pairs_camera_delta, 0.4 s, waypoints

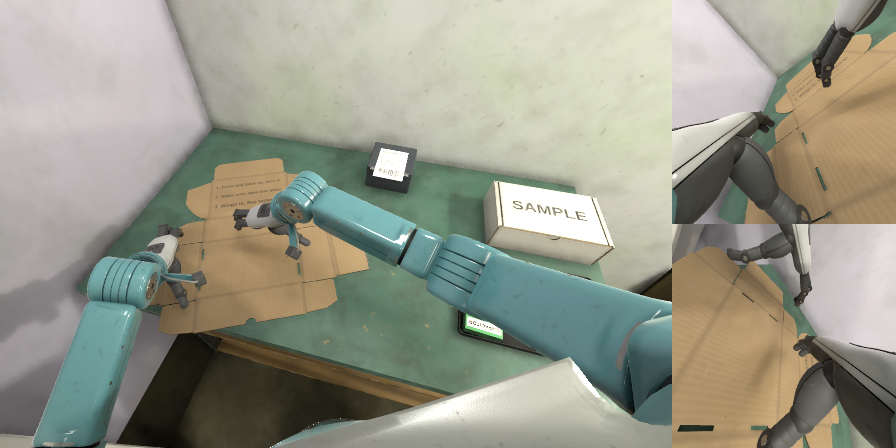R -144 28 704, 7 43 90, -95 -23 19, 96, tips 15 -36 106, 21 130 107, 4 131 109. L -326 97 651, -5 53 85, 33 81 -48, 96, tips 15 36 106, 21 -130 107, 4 -130 108. Base. Head -15 52. Camera 615, 0 -62 -79

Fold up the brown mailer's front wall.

R: position x=+2 y=+28 z=+36 rotation rx=+0.5 ry=+0.1 rz=+0.3 thumb thumb_x=+0 thumb_y=+0 thumb_z=+0 index index_x=+0 index_y=+0 index_z=+0 middle middle_x=+0 middle_y=+0 middle_z=+0 | L: position x=+0 y=+25 z=+31 rotation rx=+0.2 ry=+0.5 rz=-0.2 thumb thumb_x=+0 thumb_y=+0 thumb_z=+0 index index_x=+0 index_y=+0 index_z=+0 middle middle_x=+0 middle_y=+0 middle_z=+0 | base forward=-1 left=+0 turn_left=+0.0 | head pan=+0.4 tilt=+0.1
